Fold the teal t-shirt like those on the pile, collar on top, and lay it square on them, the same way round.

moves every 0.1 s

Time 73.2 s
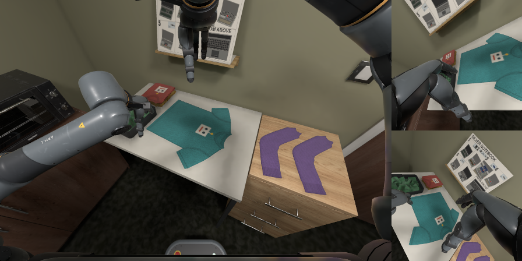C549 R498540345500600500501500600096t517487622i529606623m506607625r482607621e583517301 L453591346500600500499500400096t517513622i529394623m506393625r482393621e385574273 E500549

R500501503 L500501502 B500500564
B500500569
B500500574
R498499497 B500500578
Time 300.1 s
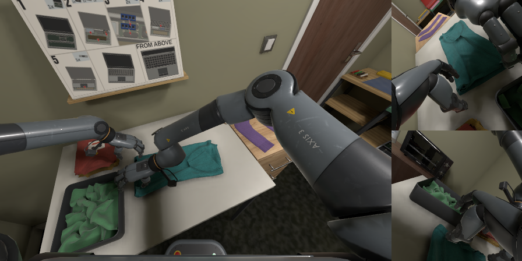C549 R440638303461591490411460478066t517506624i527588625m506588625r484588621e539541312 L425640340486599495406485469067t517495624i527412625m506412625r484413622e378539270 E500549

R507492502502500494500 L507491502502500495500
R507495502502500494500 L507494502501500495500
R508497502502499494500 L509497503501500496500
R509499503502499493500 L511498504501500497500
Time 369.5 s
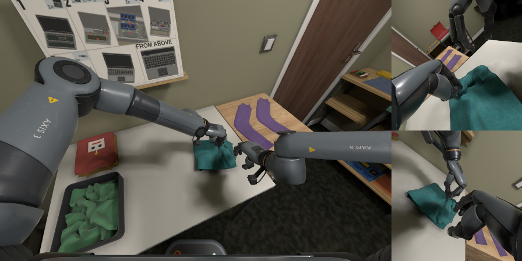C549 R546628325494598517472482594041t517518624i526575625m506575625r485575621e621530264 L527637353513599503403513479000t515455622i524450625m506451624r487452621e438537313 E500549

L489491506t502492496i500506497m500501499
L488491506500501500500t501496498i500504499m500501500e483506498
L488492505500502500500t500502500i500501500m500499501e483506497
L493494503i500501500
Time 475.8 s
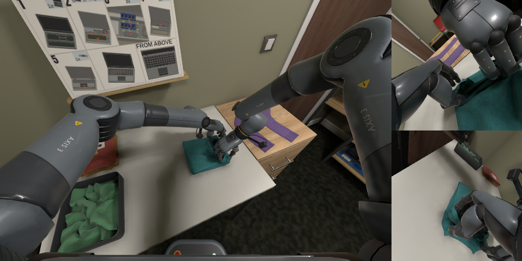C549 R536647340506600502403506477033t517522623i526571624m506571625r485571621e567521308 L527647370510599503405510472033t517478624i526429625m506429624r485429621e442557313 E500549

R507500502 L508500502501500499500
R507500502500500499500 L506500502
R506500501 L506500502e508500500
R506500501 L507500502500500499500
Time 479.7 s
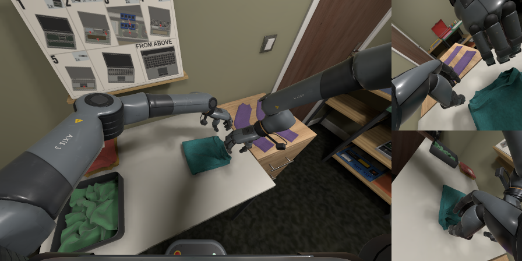C549 R545632338494600502401493510033t517522623i526571624m506571625r485571621e586512297 L533632374512599502403512481033t517478624i526429625m506429624r485429621e445555313 E500549

R500484492500508503500e517490484 L490484502500503500500
R500485492500508503500e516491483 L491484502500503501500
R499486492500508502500e515492483 L491485502
R499488493499506502500e513494485 L492487501499502501500
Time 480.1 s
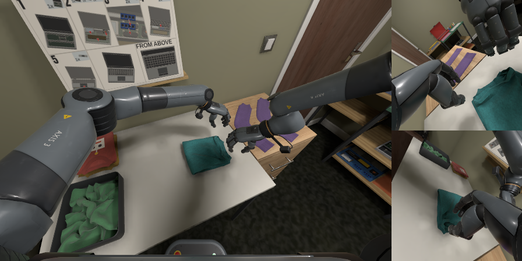C549 R545626335491599503403490520033t517522623i526571624m506571625r485571621e594507289 L529626375511599502402511484033t517478624i526429625m506429624r485429621e441552314 E500549

R499492496499503501500 L494492501
hold
R499500501500500500500
R500501501
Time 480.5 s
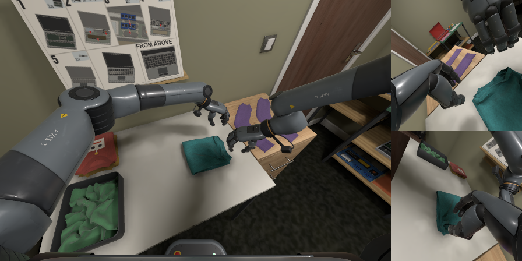C549 R544624334490599503403489523033t517522623i526571624m506571625r485571621e595506287 L528624376511599501402511485033t517478624i526429625m506429624r485429621e440551314 E500549

R500500500500501500500t500497500i500503500m500503500r500503500 Lt500503500i500497500m500497500r500497500
R500500499500504500500t500491500i501509500m500509500r499509500 Lt500509500i501492500m500491500r499491500
R500500499501507501500t500491500i501509500m500509500r499509500 L500500500500501500500t500509500i501491500m500491500r499491500
R500500499501509501500t500493500 Lt500507500
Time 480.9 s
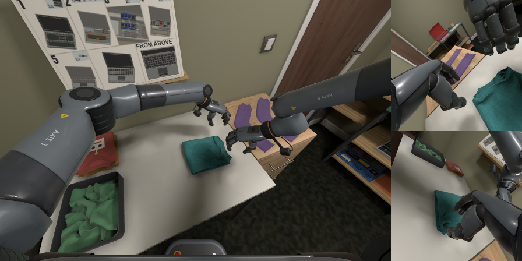C549 R544624334489599504405488530049t517515623i527579624m506580625r484580621e596507286 L528624376511599501402511486049t517486624i526421625m506420624r484420621e441551314 E500549

R501500499500510501500 L500500501500501500500
R501500500500511500500
R500500500500512500500 L500500501500501500500
R499500500501513501500
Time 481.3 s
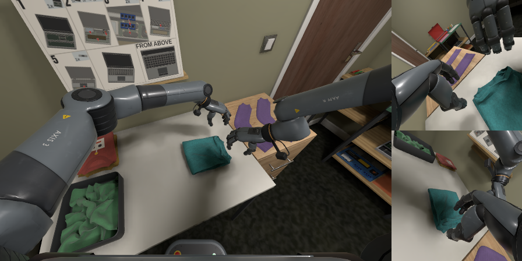C549 R544624335490599506412488546052t517513623i527580624m506581625r484581621e599507284 L528624376510599501401511487052t517487624i527419625m506419624r484419621e441552314 E500549

R499500499501513501500 L499500501500501500500
R500500499501513501500 L499500501500502501500
R500500500501513501500 L500500500
R499500500501514501500 L501500500500501500500
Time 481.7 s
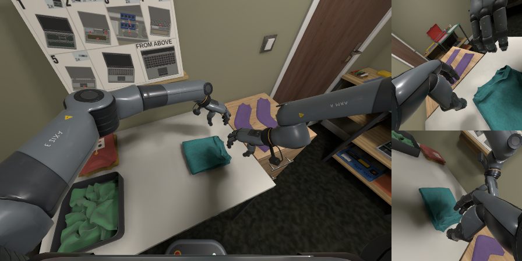C549 R544624335490599510423486563052t517513623i527580624m506581625r484581621e604509280 L528624376510600501401510489052t517488624i527419625m506419624r484419621e442553314 E500549

R499500500501514501500 L500500500500501500500
R499501499500514501500e519519488 L500500500500502500500
R499501500500515501500 L500500500
R500501500501516501500 L500500501500501501500
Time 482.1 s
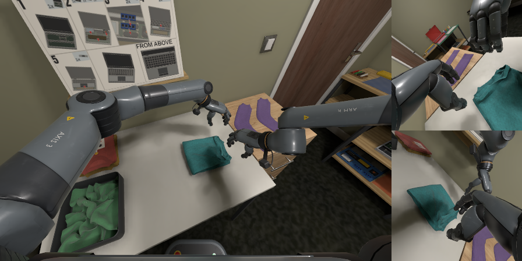C549 R544625335492599512440485578052t517513623i527580624m506581625r484581621e612517274 L528625376510600500401510491052t517488624i527419625m506419624r484419621e443553313 E500549

R500501500501516501500 L500500501500502501500
R500500500501516501500 L500500500
R498500500501516501500 L499501500500502500500
R498500500501516501500
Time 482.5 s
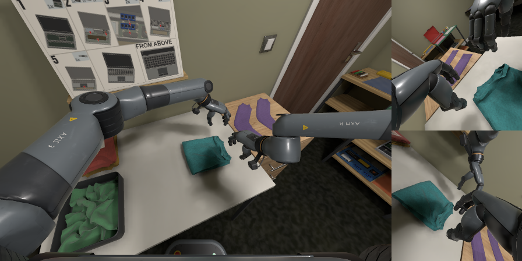C549 R543625335494599515461483590052t517513623i527580624m506581625r484581621e617526271 L528625377509600500401509494052t517488624i527419625m506419624r484419621e444554313 E500549

R498501501501516501500 L500501500500502501500
R498501501500516501500
R498501501499516501500 L501500500500502501500
R498502501499516500500
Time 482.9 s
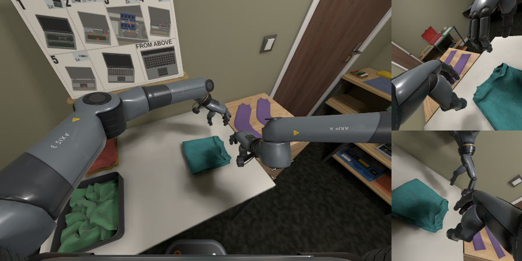C549 R543625336496599516484483597052t517513623i527580624m506581625r484581621e616530274 L528625377508600500400508497052t517488624i527419625m506419624r484419621e446554313 E500549

R497502501499516500500 L499501500500502500500
R497502501499516500500
R497504501498516500500 L500502500500501501500
R497504502498516500500 L501502500500502501500
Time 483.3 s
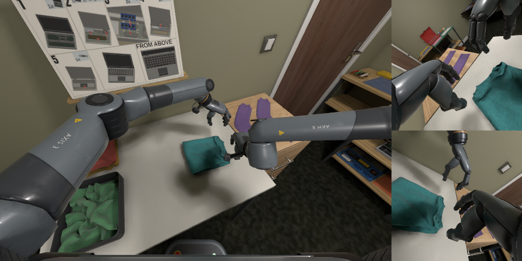C549 R542627336500599515508485599052t517513623i527580624m506581625r484581621e613533281 L528626377507600500400507499052t517488624i527419625m506419624r484419621e447555313 E500549

R497504502498515500500e486506519 L501503499500502501500
R498504502499515500500e484506519 L500504499500502501500
R497504502499515500500 L500505499500502501500
R497505503498515500500 L501506498500502501500
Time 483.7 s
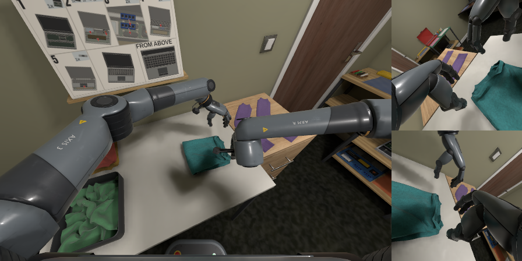C549 R541628337502599512531488594052t517513623i527580624m506581625r484581621e607536289 L528628376506600499400506502052t517488624i527419625m506419624r484419621e450556313 E500549

R498505502498515500500 L501507497500502502500
R498505502499514500500 L502508497
R498505502499513500500 L502508498500501501500
R498506502498513501500 L501508498501502501500e507501500
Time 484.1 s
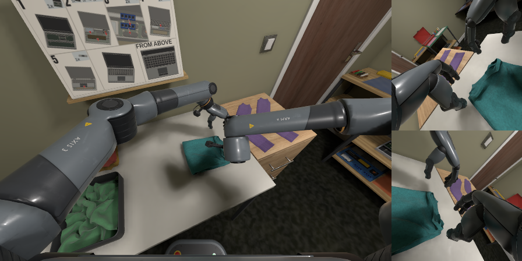C549 R540631338504599509550490586052t517513623i527580624m506581625r484581621e601540295 L528631375504600499400504505052t517488624i527419625m506419624r484419621e452558312 E500549

R498507502497512502500 L501508498501502501500
R499507502497511502500 L501508497500501501500
R499507502498511502500 L501509497500501501500
R499508502498511502500 L501508498500502501500
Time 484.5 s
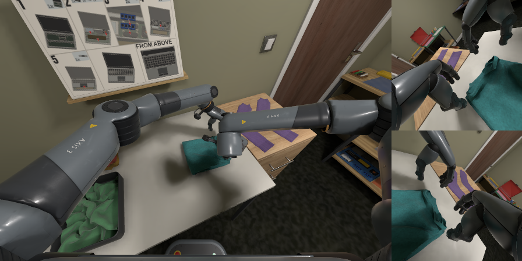C549 R540634339503600505563494578052t517513623i527580624m506581625r484581621e598544298 L529634374502600500400502507052t517488624i527419625m506419624r484419621e454559312 E500549

R499508501498510502500 L501507498
R499508502498509501500 L501507498500501501500
R499508502498509501500 L501507498
R499507501499508502500 L501506498500501501500
